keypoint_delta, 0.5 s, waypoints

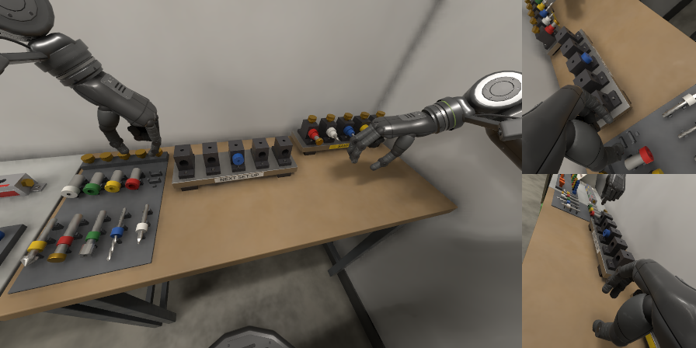R 272 266 316, -27 96 -7, -94 -25 22, 40, tips 15 19 125, 23 74 125, 6 75 125, -10 40 66, -21 39 60. L -239 242 286, -25 97 -2, -94 -25 -23, 19, tips 15 -23 124, 15 -71 126, 7 -43 74, -10 -40 66, -22 -39 59. Base. Head -15 31. Camera 363, 5 72 69, 100 -7 0

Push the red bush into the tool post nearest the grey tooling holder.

R500500500505502499496500501t500500500i500500500m500500500r501500500l500500500 L460556496492496489483498487t500500500i500500500m500500500r500500500l500501500 B500500500
